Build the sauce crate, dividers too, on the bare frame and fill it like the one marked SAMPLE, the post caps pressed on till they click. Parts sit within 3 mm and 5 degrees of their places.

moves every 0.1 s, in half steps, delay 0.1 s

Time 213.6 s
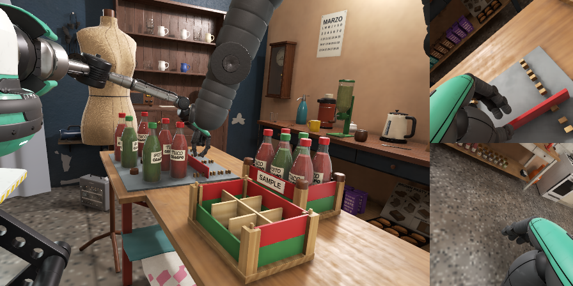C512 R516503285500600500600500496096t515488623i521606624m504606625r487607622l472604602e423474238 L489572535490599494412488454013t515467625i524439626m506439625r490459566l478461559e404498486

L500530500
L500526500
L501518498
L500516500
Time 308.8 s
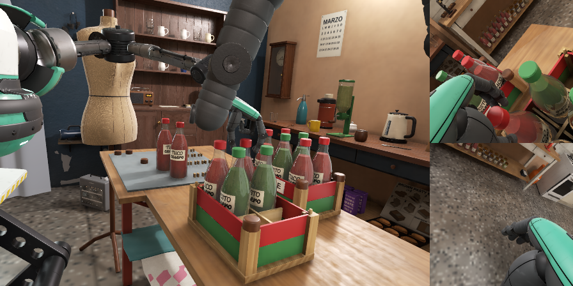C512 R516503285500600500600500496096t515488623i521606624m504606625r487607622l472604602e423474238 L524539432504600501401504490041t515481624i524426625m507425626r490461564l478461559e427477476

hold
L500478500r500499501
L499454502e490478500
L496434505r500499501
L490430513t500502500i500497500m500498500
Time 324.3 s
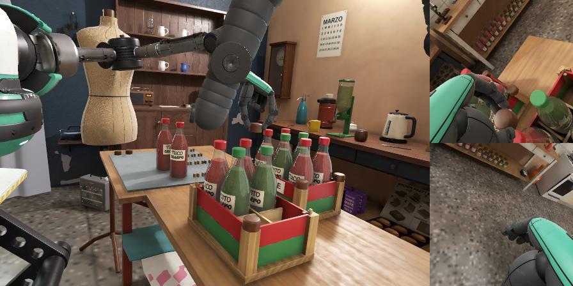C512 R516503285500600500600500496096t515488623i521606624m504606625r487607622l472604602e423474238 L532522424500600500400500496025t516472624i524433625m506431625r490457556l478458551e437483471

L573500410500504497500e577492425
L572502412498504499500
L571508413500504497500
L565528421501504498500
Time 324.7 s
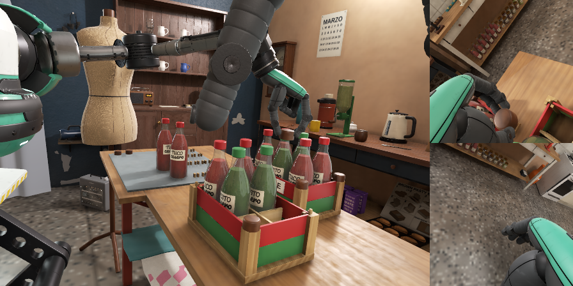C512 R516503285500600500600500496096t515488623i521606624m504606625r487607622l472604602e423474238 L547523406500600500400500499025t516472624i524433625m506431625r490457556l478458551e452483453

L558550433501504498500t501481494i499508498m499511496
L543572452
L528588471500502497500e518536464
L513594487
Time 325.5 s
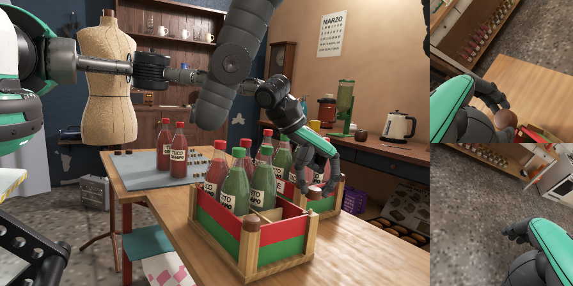C512 R516503285500600500600500496096t515488623i521606624m504606625r487607622l472604602e423474238 L557554394501600501400501501025t516472624i524433625m506431625r490457556l478458551e460497439

hold
hold
hold
L497506500
L494512498
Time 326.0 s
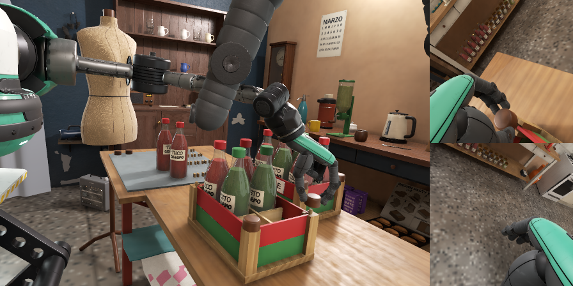C512 R516503285500600500600500496096t515488623i521606624m504606625r487607622l472604602e423474238 L557555394501600500400501501025t516472624i524433625m506431625r490457556l478458551e460498439

L497512498
L500506500
L502504501
L500504503
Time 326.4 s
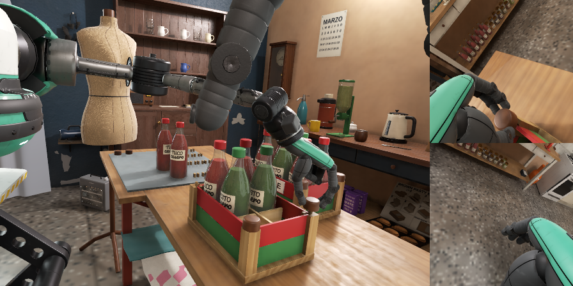C512 R516503285500600500600500496096t515488623i521606624m504606625r487607622l472604602e423474238 L557557394501600500400501501025t516472624i524433625m506431625r490457556l478458551e460499439

L500506503
L500506503t502477492i498510497m500513495
L500508500t504466485i497516495m500518492
L498508499t504462482i497518494m500520491
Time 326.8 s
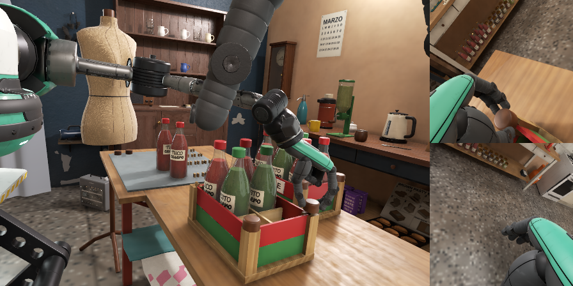C512 R516503285500600500600500496096t515488623i521606624m504606625r487607622l472604602e423474238 L557558394501600501400501501024t516471624i524433625m506432625r490457556l478458551e460500439

L498508499m500521491
L498508499
L498510499
L500514497
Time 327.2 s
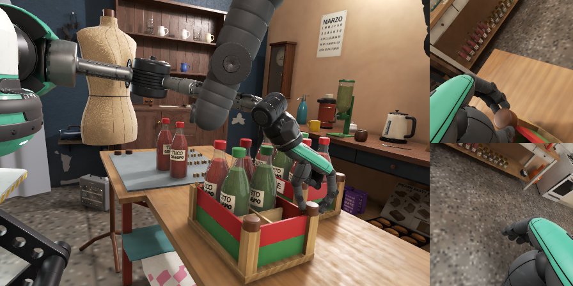C512 R516503285500600500600500496096t515488623i521606624m504606625r487607622l472604602e423474238 L557559394501600501400501501024t516471624i524433625m507431625r490457556l478458551e460500439

L500516497e501500496
L498518499
hold
L500516497
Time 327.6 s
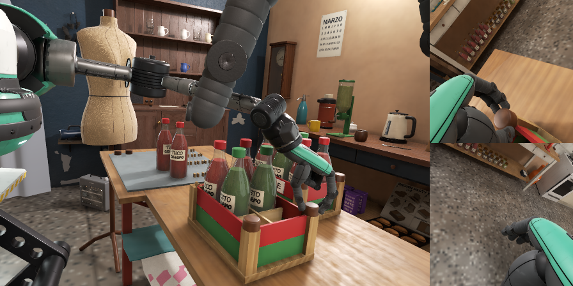C512 R515503285500600500600500496096t515488623i521606624m504606625r487607622l472604602e423474238 L557560394502600500400502501023t516471624i524433625m507431625r490457556l478458551e460500438

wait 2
L500508497
L500500497t503471488i498513496m499516494
L500500497t501490497i499505499m500506498
L500500497t500501500i500499500m500499500
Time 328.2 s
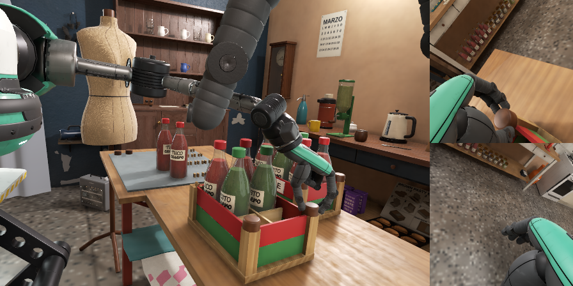C512 R516503285500600500600500496096t515488623i521606624m504606625r487607622l472604602e423474238 L557560394501600501400501501024t516472624i524433625m506431625r490457556l478458551e460500438

L500492497t500501500
L500486497i500499500
L498478499
L499478502t500501500i499500500m500499500r500503510l501503508
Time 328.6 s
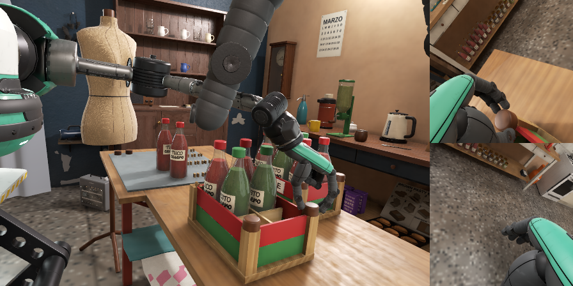C512 R516503285500600500600500496096t515488623i521606624m504606625r487607622l472604602e423474238 L557558394501600500400501501028t515473624i524432625m506429625r490457556l478458551e460499439

L499486502t500495500i499503500m500502500r500503509
Lt500489498i499505499m500505499r500501505l501501504
Lt500502500i500499500m500501500r500500503l500500502
Li500498501m500501501
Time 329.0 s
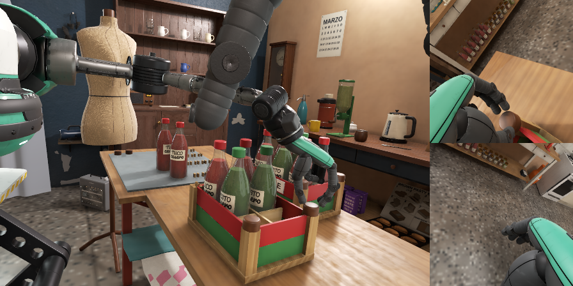C512 R516503285500600500600500496096t515488623i521606624m504606625r487607622l472604602e423474238 L557556394501600500400501501018t515467623i523435625m506433624r490459564l479461558e460498439

L500494500i500497501m500499501r500500502
L500474500
L500446500t500504501i500497500m500497500
L499418502t500508501i500492500m500492500
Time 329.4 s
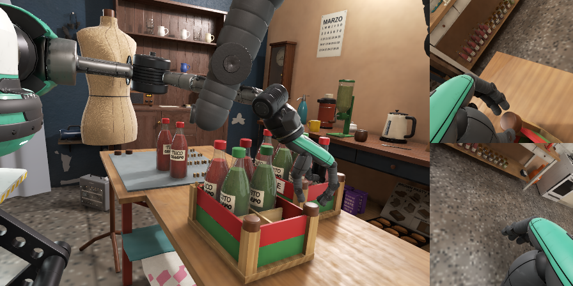C512 R516503285500600500600500496096t515488623i521606624m504606625r487607622l472604602e423474238 L557551394501600501400501501029t515475624i523431626m506431625r490460566l479461559e460496439

L496398505e499450507
L488392519500498500500t500505500e492444519
L476398534e482450536
L458420556499496502500e465462561
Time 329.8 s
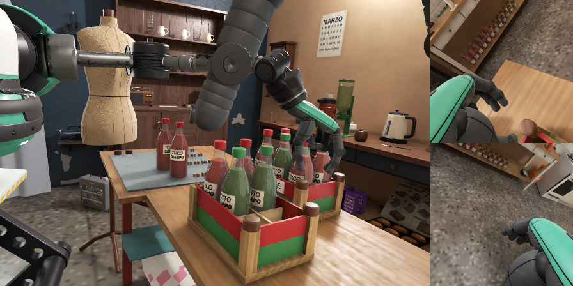C512 R516503285500600500600500496096t515488623i521606624m504606625r487607622l472604602e423474238 L555532396501600501400501500043t515482625i523424626m506424625r490459566l479461559e458486444

L445444574499496502500
L436472587500494500500
L434490593500494500500
L431500594500494500500
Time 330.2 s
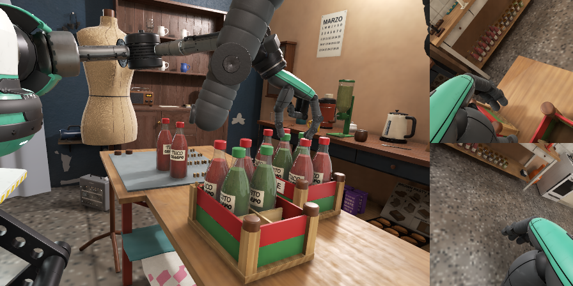C512 R516503285500600500600500496096t515488623i521606624m504606625r487607622l472604602e423474238 L542522414502600500400502496044t515483625i523424626m506424625r490459566l479461559e447483461

L433502592500494503500e426500572
L433502592500494503500e421498565
L431500594500494500500
L431502594500494500500
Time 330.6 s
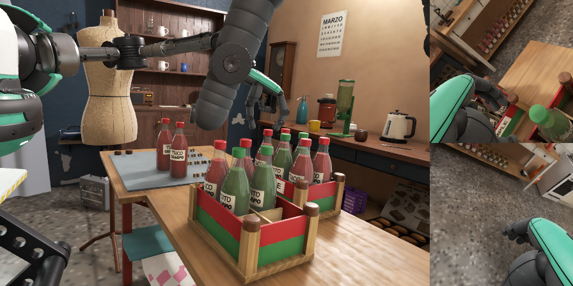C512 R516503285500600500600500496096t515488623i521606624m504606625r487607622l472604602e423474238 L530522430502600500400502493044t515483625i523424626m506424625r490459566l479461559e431483475

L431502594
L431504594500494503500
L431502594499494502500
L433500592500494500500e412506525
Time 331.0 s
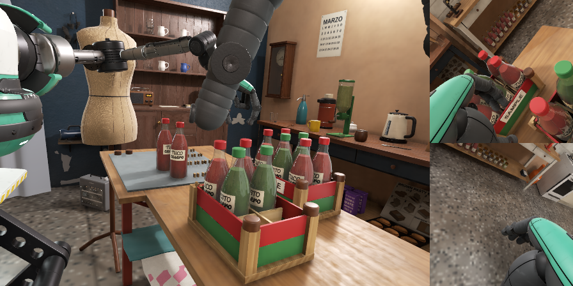C512 R516503285500600500600500496096t515488623i521606624m504606625r487607622l472604602e423474238 L516523449503600500401503489044t515483625i523424626m506424625r490459566l479461559e412487484

L433500592500494500500
L433500592500494500500
L433502592500494500500
L434500591502494501500
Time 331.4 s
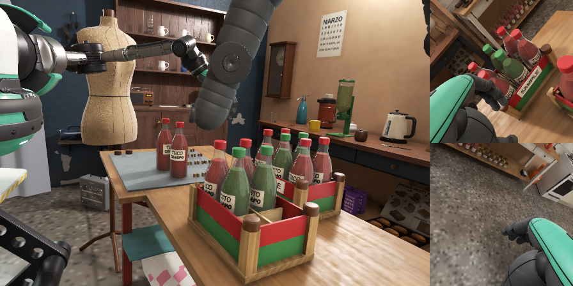C512 R516503285500600500600500496096t515488623i521606624m504606625r487607622l472604602e423474238 L503523468504600500401504485044t515483625i523424626m506424625r490459566l479461559e394489487

L433500592502494501500
L433500592500494500500
L433500592500494500500
L433500592500494500500
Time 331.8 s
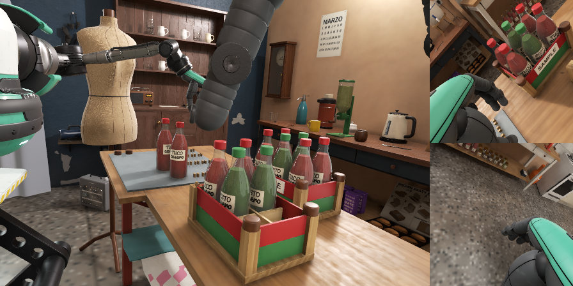C512 R516503285500600500600500496096t515488623i521606624m504606625r487607622l472604602e423474238 L487523490504600501402504480044t515483625i523424626m506424625r490459566l479461559e378491486

L434500591500494500500
L435504589500494500500
L440512580500494500500
L460526555
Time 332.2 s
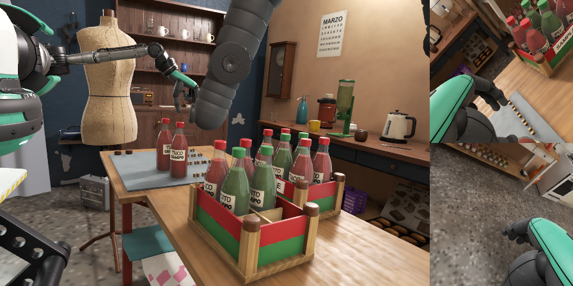C512 R516503285500600500600500496096t515488623i521606624m504606625r487607622l472604602e423474238 L474524508504600501403504476044t515483625i523424626m506424625r490459566l479461559e368492484

L481536528e485508496
L494528508e494508501
Le497504500
hold
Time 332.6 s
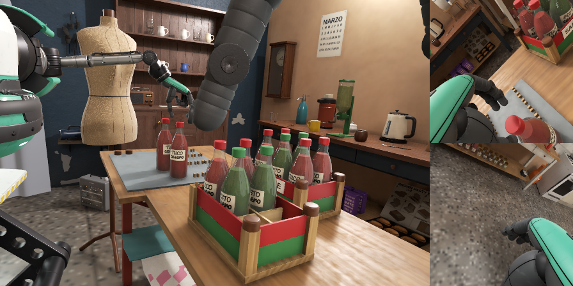C512 R516503285500600500600500496096t515488623i521606624m504606625r487607622l472604602e423474238 L471529511504600501403504476044t515483625i523424626m506424625r490459566l479461559e366493483

hold
L499514502
L500528503
L500536503
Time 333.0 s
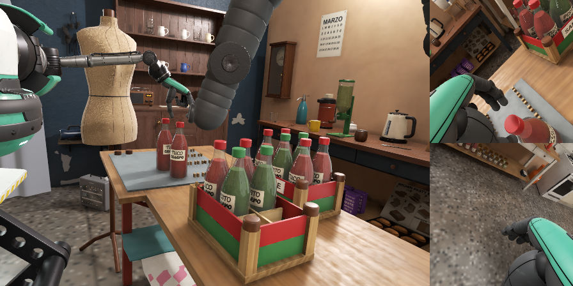C512 R515503285500600500600500496096t515488623i521606624m504606625r487607622l472604602e423474238 L471531511504600501403504475044t515483625i523424626m506424625r490459566l479461559e366493483

L500532503
L500530500
L498526499
L498524499
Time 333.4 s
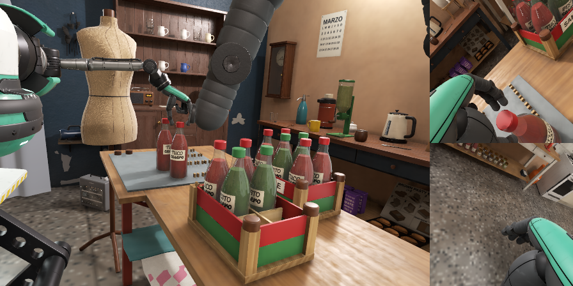C512 R516503285500600500600500496096t515488623i521606624m504606625r487607622l472604602e423474238 L471538512504600501403504475044t515483625i523424626m506424625r490459566l479461559e365493483

L500520500
L500512500
L500504500
hold
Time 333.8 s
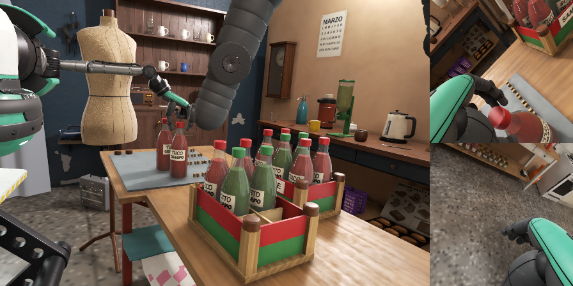C512 R516503285500600500600500496096t515488623i521606624m504606625r487607622l472604602e423474238 L471541512504600501403504475044t515483625i523424626m506424625r490459566l479461559e365493483

Lt500493500i500507500m500506500
Lt500487500i500512500m500512500
Lt500487500i500513500m500512500
Lt500496499i500503499m500502499
Lt501485495i499508497m500506497r500500498l500500499
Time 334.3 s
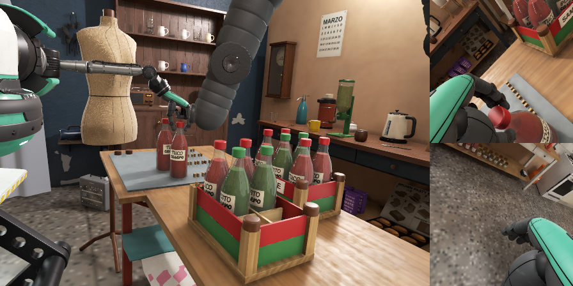C512 R516503285500600500600500496096t515488623i521606624m504606625r487607622l472604602e423474238 L471541512504600501403504475024t515473625i524434626m506434626r490459566l479461559e365493483

Lt503470488i498515495m499513494r500500497l501500497
Lt505463483i497520493m499518492
Lr500500497l501499497
Lt505464483i497520492m499518492r500500497l501499497
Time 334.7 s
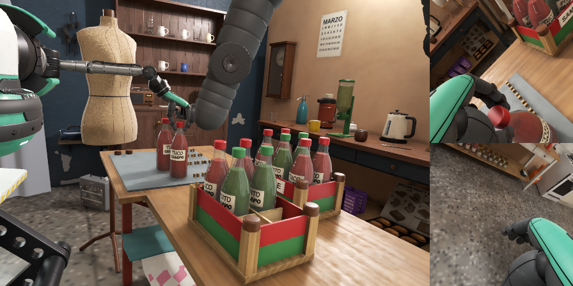C512 R516503285500600500600500496096t515488623i521606624m504606625r487607622l472604602e423474238 L471541512504600501403504475020t515470623i523435625m506434624r490460563l479461556e365493483

hold
Li498521492r500500497l500500498
Lt504464483m501518492l500500498
hold
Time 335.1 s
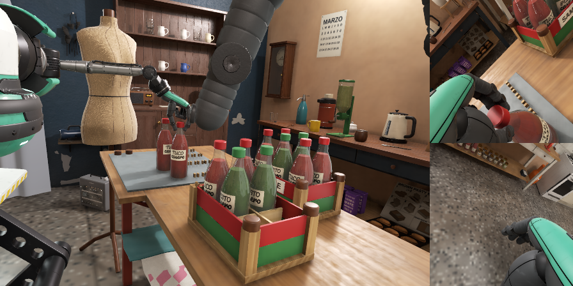C512 R516503285500600500600500496096t515488623i521606624m504606625r487607622l472604602e423474238 L471541512504600501403504475019t516469623i525436625m504435624r490460560l479460554e365493483

L500494500i496519493r500499498l500499498
L501486498t503465484r500499498
L504472495t503466485m499517493
L505454491500502500500t503467486i496517494r500499499l500499499
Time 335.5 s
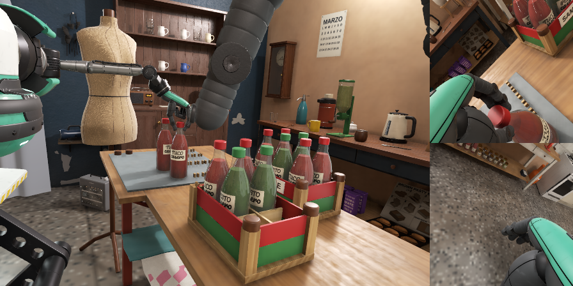C512 R516503285500600500600500496096t515488623i521606624m504606625r487607622l472604602e423474238 L472540512504600501403504475019t515470624i525436625m506434625r490459557l479459552e365493483

L510440480500504500500t503468487m499516493
L518422471500506500500t503469487r499499499
L526414457500510500500t503471487i497516494m500515493r499499499
L535412446500512500500t503471488
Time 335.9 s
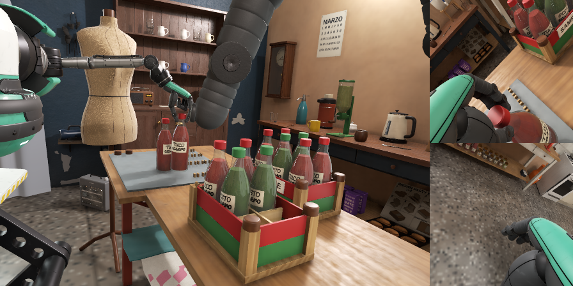C512 R516503285500600500600500496096t515488623i521606624m504606625r487607622l472604602e423474238 L474528508504600501402504478019t515470624i525436625m505435625r490458556l478458551e368492484

L541416435500514500500t503472489m501514494
L546416429500516500500t503471488
L547418425500516500500
L547418425500516500500
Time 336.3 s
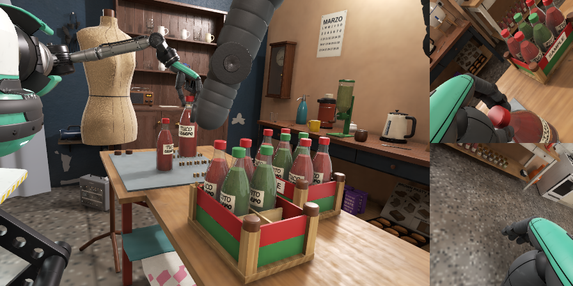C512 R516503285500600500600500496096t515488623i521606624m504606625r487607622l472604602e423474238 L482512494504600500401504489020t515470624i525436625m506434625r490457556l478458551e378490486

Re498500499 L547418425500518500500e563472507
L548418423500518500500e566468504
L548420423501518498500t503472489e572464498
L550426420500518500500e573466494
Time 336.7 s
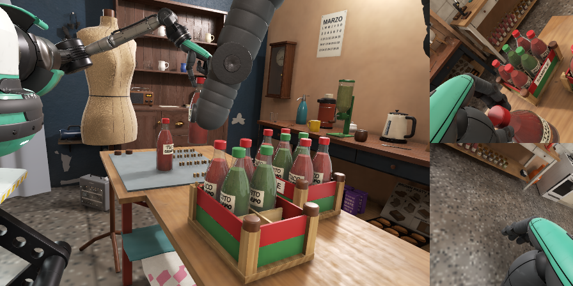C512 R516503285500600500600500496096t515488623i521606624m504606625r487607622l472604602e423474238 L492496479504600500400504501020t515470624i525436625m507434625r490457556l478458551e392484487

L551426418498518499500e573460488
L553432417498518499500
L552438414500518500500
L555446411500520500500
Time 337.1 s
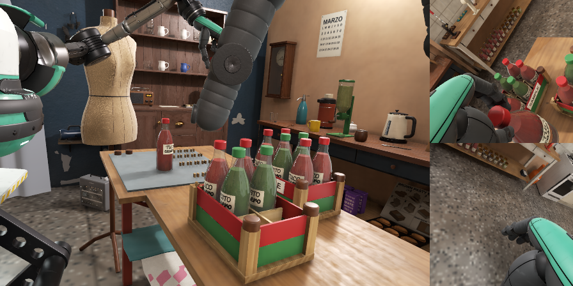C512 R516503285500600500600500496096t515488623i521606624m504606625r487607622l472604602e423474238 L503483462504600499401504514020t515470624i525436625m507434625r490457556l478458551e408476483

L557454408501520498500
L560460405500522497500
L561468403500522497500e574468454
L561476403498522499500e571470449
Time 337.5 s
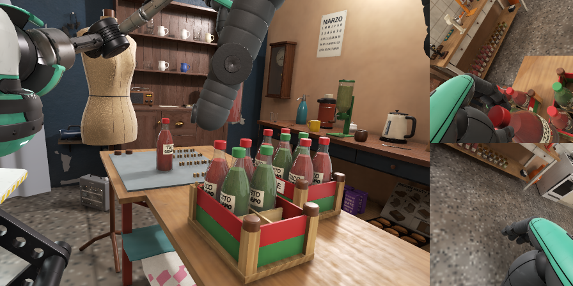C512 R516503285500600500600500496096t515488623i521606624m504606625r487607622l472604602e423474238 L515474443504600499404504529020t515470624i525436625m507434625r490457556l478458551e425470475

L559482402500522500500
L559488402500522500500t504472489
L559496402500520497500
L559504406500520497500
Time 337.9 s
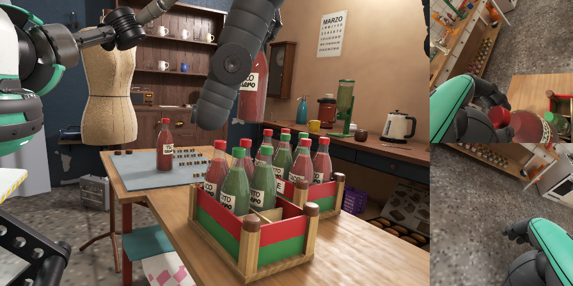C512 R516503285500600500600500496096t515488623i521606624m504606625r487607622l472604602e423474238 L529472420503600498411503545020t515470624i525436625m507435625r490457556l478458551e440466462

L554518412500520497500e555498436
L549532422500518497500e547504443
L541548435500514497500e538516458
L530564449498510499500e529528477
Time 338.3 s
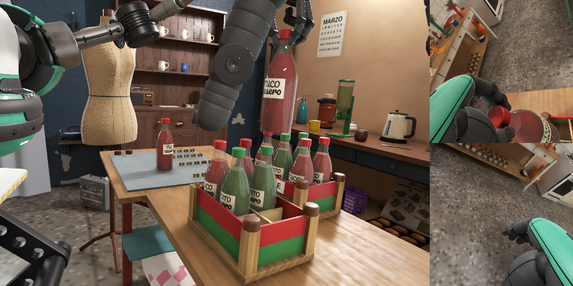C512 R516503285500600500600500496096t515488623i521606624m504606625r487607622l472604602e423474238 L539477405503600498417504555020t516470624i525436625m507435625r490457556l478458551e450467450

L520578468500508500500e514534496
L512586481
L505586491
L500580497498500499500
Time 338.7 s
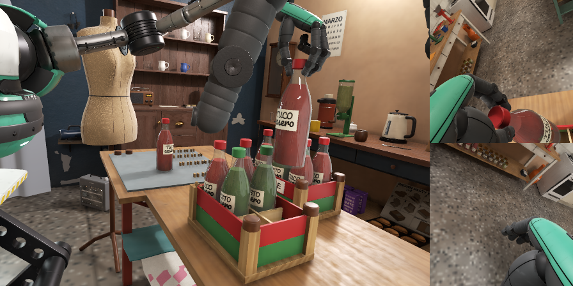C512 R516503285500600500600500496096t515488623i521606624m504606625r487607622l472604602e423474238 L543495398503600499420503559020t516470624i525436625m507435625r490457556l478458551e452475451

L496570499
L496558499t504471488i496516494
L498540499
L498524499
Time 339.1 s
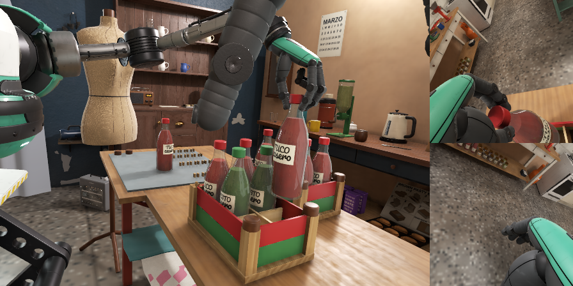C512 R516503285500600500600500496096t515488623i521606624m504606625r487607622l472604602e423474238 L543510398503600498420504559020t516470624i525436625m507435625r490457556l478458551e452482454

L497510500
Lt504470488
hold
hold
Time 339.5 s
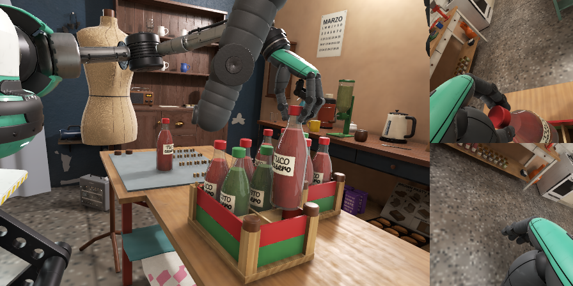C512 R516503285500600500600500496096t515488623i521606624m504606625r487607622l472604602e423474238 L543513398503600498420504559020t516470624i524436625m507435625r490457556l478458551e452483455

hold
hold
L498492499
hold
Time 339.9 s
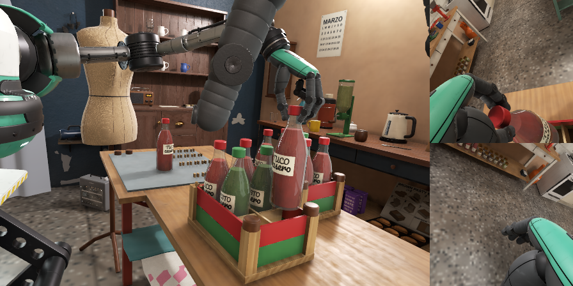C512 R516503285500600500600500496096t515488623i521606624m504606625r487607622l472604602e423474238 L543513398503600498420504559020t517470624i524436625m507435625r490457556l478458551e452483454

hold
hold
L497498500
L499504502t502470488e495498503
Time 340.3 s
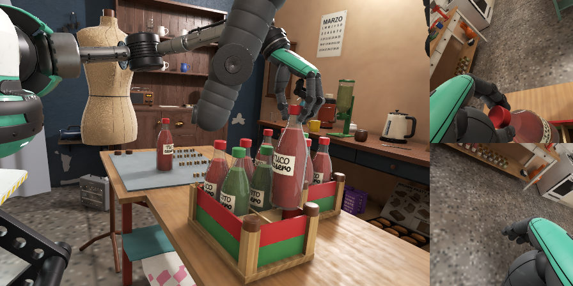C512 R516503285500600500600500496096t515488623i521606624m504606625r487607622l472604602e423474238 L543512398503600498420504559020t517470624i524436625m507435625r490457556l478458551e452483455

L498506503e499496502
L498504503
L498506503
L499508502
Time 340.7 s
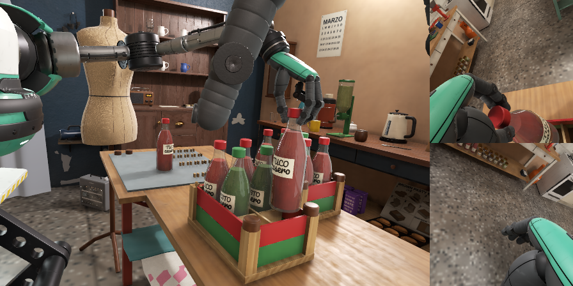C512 R516503285500600500600500496096t515488623i521606624m504606625r487607622l472604602e423474238 L543515399503600498420504559020t516470624i524436625m507435625r490457556l478458551e451483455

L499512502
L497514500
L497516500
L497516500
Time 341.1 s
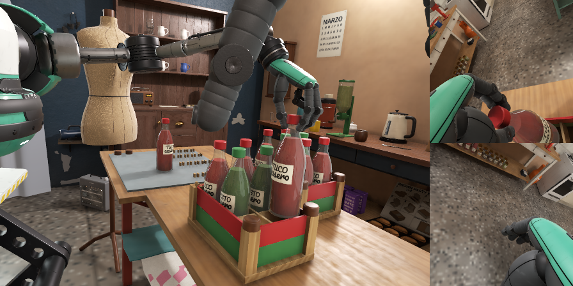C512 R516503285500600500600500496096t515488623i521606624m504606625r487607622l472604602e423474238 L543518399503600498420504559020t516470624i524436625m507435625r490457556l478458551e451485456

L499518502
L500514500
L498508499
hold
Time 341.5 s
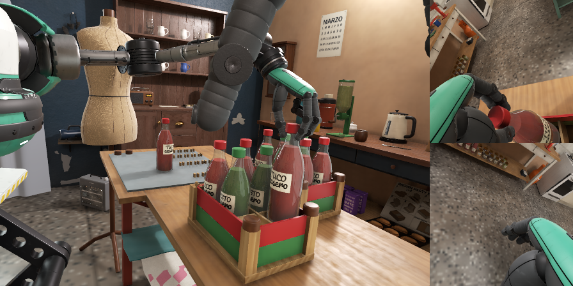C512 R516503285500600500600500496096t515488623i521606624m504606625r487607622l472604602e423474238 L544523399503600498420504559020t516470624i524436625m507435625r490457556l478458551e451487456

hold
hold
L498508499
L498524499
